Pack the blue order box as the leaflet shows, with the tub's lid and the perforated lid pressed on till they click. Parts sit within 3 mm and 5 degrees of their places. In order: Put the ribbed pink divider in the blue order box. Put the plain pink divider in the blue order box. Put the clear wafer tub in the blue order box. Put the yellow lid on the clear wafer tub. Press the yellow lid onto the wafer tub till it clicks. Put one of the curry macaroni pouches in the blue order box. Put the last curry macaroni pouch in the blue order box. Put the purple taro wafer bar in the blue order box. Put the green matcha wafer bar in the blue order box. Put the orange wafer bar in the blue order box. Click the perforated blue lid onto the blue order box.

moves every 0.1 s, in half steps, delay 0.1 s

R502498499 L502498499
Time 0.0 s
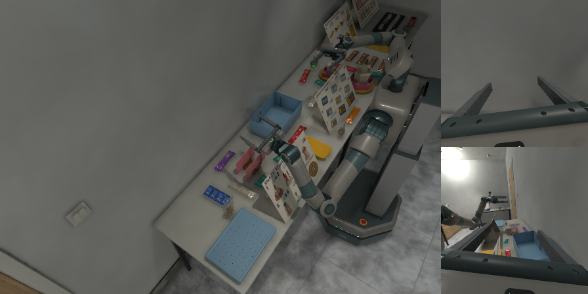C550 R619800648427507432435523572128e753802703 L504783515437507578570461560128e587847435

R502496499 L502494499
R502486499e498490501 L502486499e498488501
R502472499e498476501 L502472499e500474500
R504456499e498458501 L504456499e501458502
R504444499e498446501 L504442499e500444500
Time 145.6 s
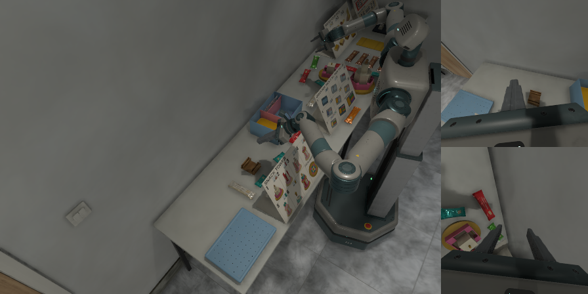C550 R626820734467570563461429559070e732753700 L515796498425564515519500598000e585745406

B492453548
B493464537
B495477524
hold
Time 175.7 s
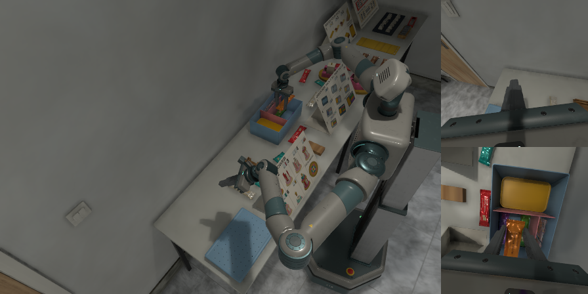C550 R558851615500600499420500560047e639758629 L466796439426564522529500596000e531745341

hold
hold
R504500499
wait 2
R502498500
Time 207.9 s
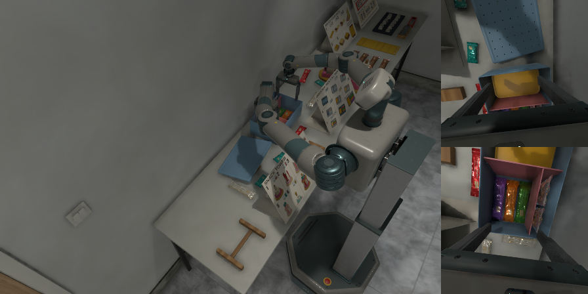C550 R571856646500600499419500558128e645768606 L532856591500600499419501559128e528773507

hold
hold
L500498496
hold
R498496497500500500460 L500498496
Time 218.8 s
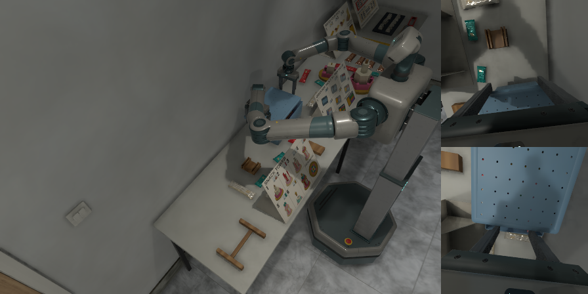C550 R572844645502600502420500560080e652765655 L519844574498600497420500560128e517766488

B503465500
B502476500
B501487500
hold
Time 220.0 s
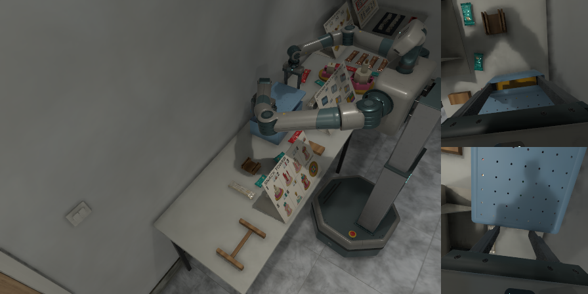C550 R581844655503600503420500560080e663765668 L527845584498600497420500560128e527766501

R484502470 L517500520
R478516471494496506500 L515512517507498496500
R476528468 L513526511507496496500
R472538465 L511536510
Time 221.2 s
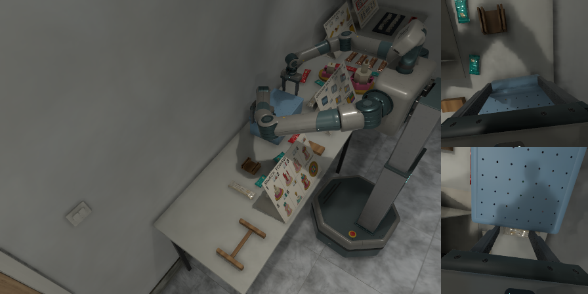C550 R578857653502600502419501559080e659772665 L525857581498600497419500559128e528772500

hold
hold
R486498473494498506500 L519494524
R487504475 L521502523507498496500
R490510476 L521508523
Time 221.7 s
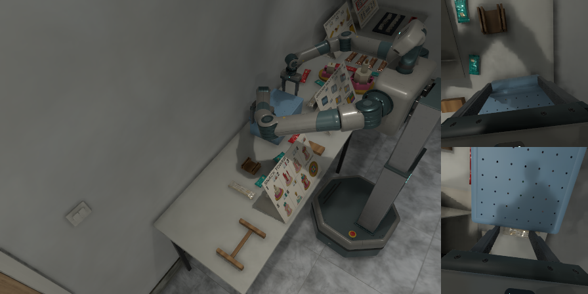C550 R577857653502600502419500559080e659772665 L525857581498600497419500559128e528772500

R489516474 L522514524
R489518474 L521516523
hold
R486506473
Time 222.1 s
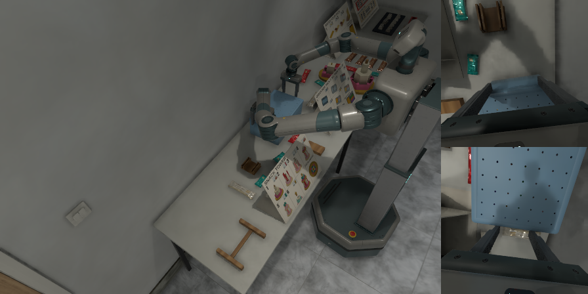C550 R578860654502600502419500558080e659774664 L525860581498600497419500559128e528774500

hold
L519494524
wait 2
L519494524
R486500473 L521498523
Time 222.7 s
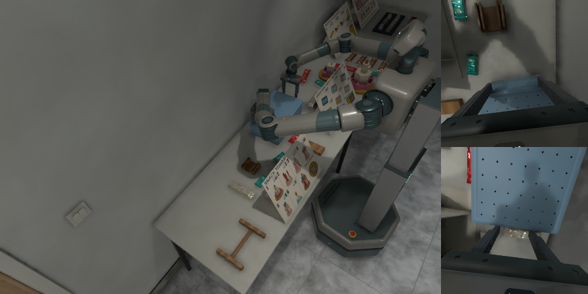C550 R578861654502600502419500558080e659774664 L525861582498600497419500559128e528774500

R486506473 L521504523
R486510473 L521510523
R486512473 L519510524
R486512473 L519512524
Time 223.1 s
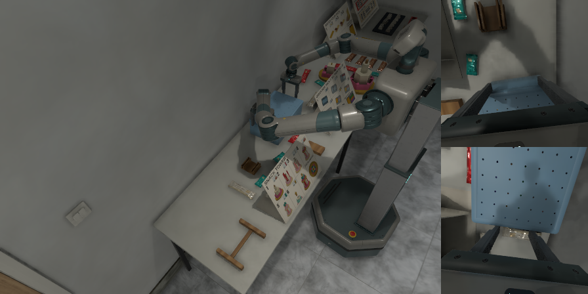C550 R578862654502600502419501558080e659775664 L525862581498600497419500558128e528775500

hold
hold
hold
hold
R491506482 L514504515
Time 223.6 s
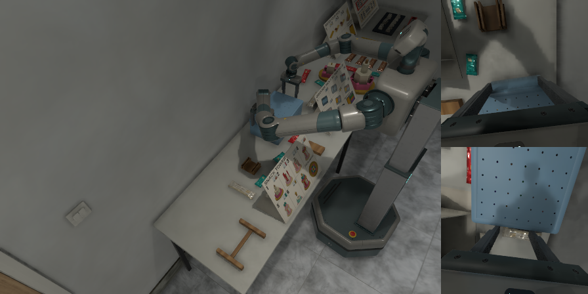C550 R578862654502600502419500558080e659775663 L525862581498600497419500558128e528775501

R498500492 L509500507
R504488500 L502488499
R509470507 L497468490
R511432510 L493432488
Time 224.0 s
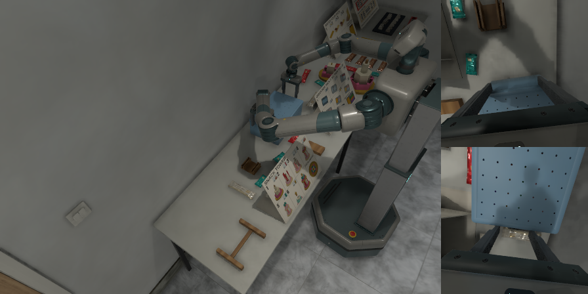C550 R578862654501600500419500558080e660775664 L525862581499600499419500559128e528775499

R513396511 L494394485
R511370507 L497370488
R510358506 L498358489
R506354506 L498356492
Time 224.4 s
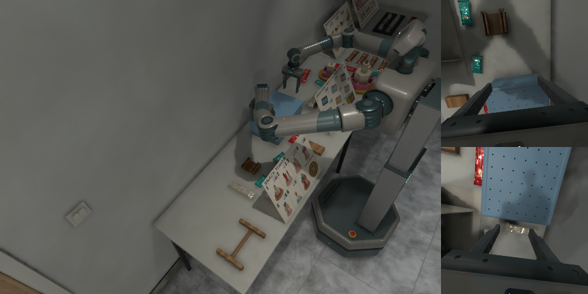C550 R579847655499600500418499558080e663769668 L524847580499600500418499558128e527769495

R506358506 L497358495e492430498
R506378506 L499378494
R509402504 L499402494
R507438503 L501438495
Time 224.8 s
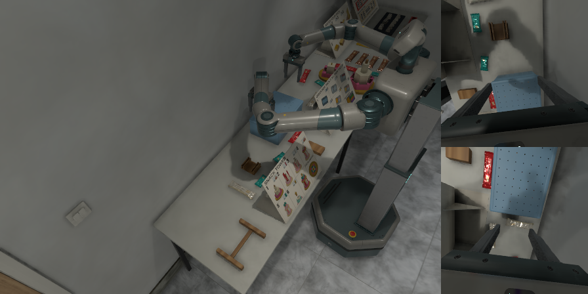C550 R580826656499600500418500558080e664757670 L523826579499600500418499558128e525759493

L502466499
R503488501
hold
hold
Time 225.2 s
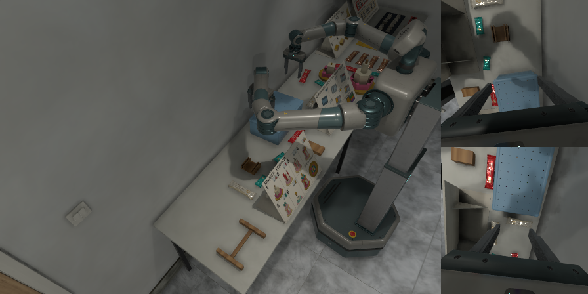C550 R580821656500600500418500558080e665753670 L523820578500600500418500558128e525755493

hold
hold
hold
hold
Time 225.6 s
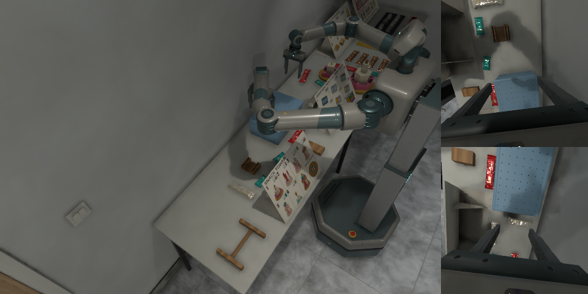C550 R580820656500600500418500558080e665753670 L523820578500600500418500558128e525755493

hold
hold
hold
hold
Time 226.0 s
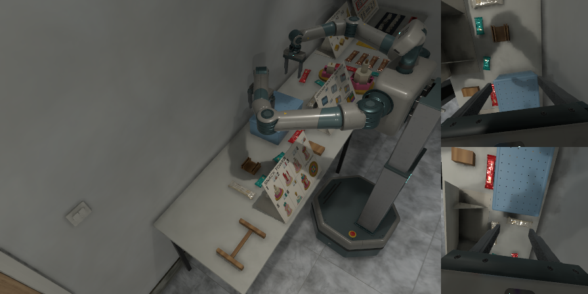C550 R580821656500600500418500558080e665753670 L523820578500600500418500558128e525755493

done
